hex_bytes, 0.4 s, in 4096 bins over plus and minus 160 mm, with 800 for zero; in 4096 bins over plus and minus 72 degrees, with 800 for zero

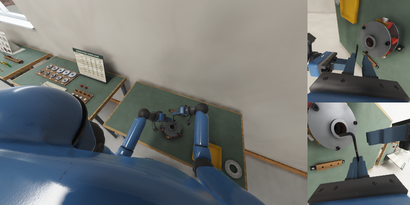R 162 708 391, -60 76 26, -80 -60 -9, 6. L 112 709 336, 78 62 10, -62 74 27, 24. Base. Camera 1759, 0 82 58, 100 0 0

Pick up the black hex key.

800800800800800800FFF81F7C081E81E8007F3BE7800800800
